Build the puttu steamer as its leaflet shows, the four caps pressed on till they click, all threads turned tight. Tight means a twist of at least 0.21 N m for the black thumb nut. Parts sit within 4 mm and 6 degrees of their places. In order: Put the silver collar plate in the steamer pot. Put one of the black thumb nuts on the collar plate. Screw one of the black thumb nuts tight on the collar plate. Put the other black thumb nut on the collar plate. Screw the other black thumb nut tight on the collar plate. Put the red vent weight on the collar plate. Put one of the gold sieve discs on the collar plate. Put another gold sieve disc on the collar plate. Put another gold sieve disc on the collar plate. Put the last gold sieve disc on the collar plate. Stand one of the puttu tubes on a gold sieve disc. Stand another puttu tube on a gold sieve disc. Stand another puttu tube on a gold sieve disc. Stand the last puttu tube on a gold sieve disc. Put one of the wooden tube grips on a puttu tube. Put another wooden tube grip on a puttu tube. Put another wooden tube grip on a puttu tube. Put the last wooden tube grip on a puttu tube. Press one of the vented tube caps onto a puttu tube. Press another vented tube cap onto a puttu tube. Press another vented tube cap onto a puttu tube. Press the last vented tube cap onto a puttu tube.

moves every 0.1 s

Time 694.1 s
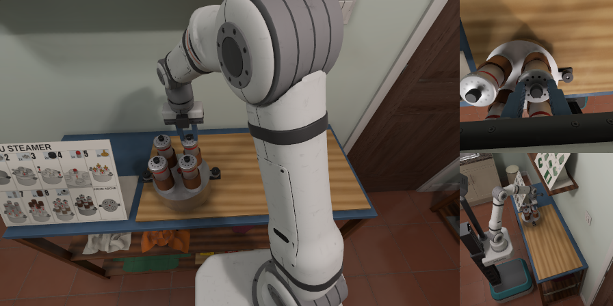C550 R466628370500600500600500505032e510524304

R502475500
R508462501
R517461502
R528467505
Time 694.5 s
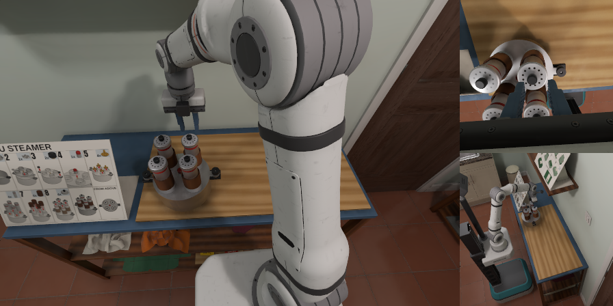C550 R469616371500600500600500506032e514522299

R538478506
R545490506
R546498506
R542502506
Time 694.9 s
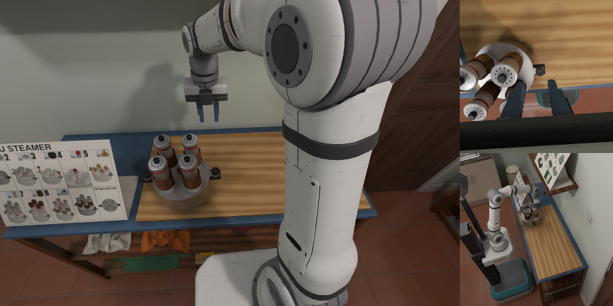C550 R485610373499600500600501506032e521519295

R535503505
R521503503
R508501501
hold
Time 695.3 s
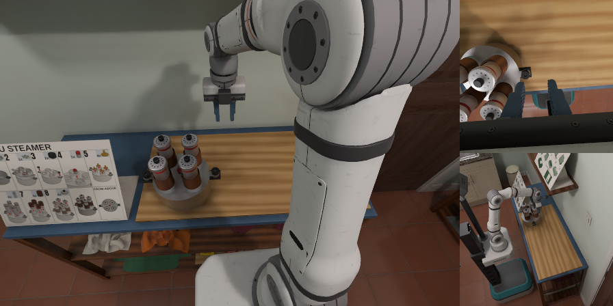C550 R495611375500600500600500506032e524519294

hold
hold
hold
R500500500
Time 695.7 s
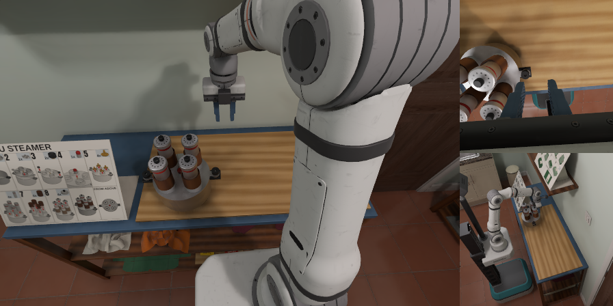C550 R495611375500600500600500506032e524519294

hold
hold
hold
hold
